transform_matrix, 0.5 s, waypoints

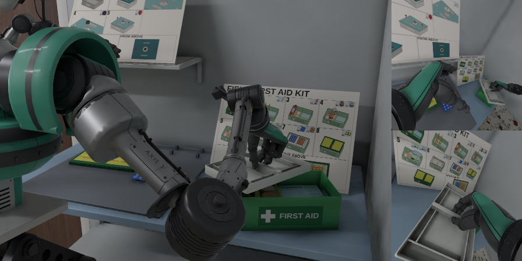R 426 -423 140, 10 17 -98, 89 -45 1, 6, tips 15 38 124, 23 59 125, 6 59 125, -10 43 56, -22 41 51. L 439 34 386, -11 -83 -55, -98 17 -7, 96, tips 15 12 123, 21 -106 124, 4 -106 125, -13 -107 122, -28 -104 102. Base. Camera -470 -656 507, 87 39 -29, 41 -91 -1
right matrix: 0.437 0.894 0.101 0.426 0.877 -0.448 0.172 -0.423 0.199 0.014 -0.980 0.140; gripper: 0.006; thumb: 0.015 0.038 0.124; index: 0.023 0.059 0.125; middle: 0.006 0.059 0.125; ring: -0.010 0.043 0.056; little: -0.022 0.041 0.051
left matrix: -0.151 -0.983 -0.105 0.439 -0.533 0.171 -0.828 0.034 0.832 -0.069 -0.550 0.386; gripper: 0.096; thumb: 0.015 0.012 0.123; index: 0.021 -0.106 0.124; middle: 0.004 -0.106 0.125; ring: -0.013 -0.107 0.122; little: -0.028 -0.104 0.102
base: 0.000 0.000 0.000

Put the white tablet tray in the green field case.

right matrix: 0.735 0.658 0.165 0.430 0.646 -0.753 0.126 -0.496 0.207 0.014 -0.978 0.139; gripper: 0.000; thumb: 0.016 0.058 0.116; index: 0.022 0.050 0.122; middle: 0.006 0.047 0.119; little: -0.021 0.041 0.051
left matrix: -0.151 -0.983 -0.105 0.439 -0.534 0.171 -0.828 0.034 0.832 -0.069 -0.550 0.386
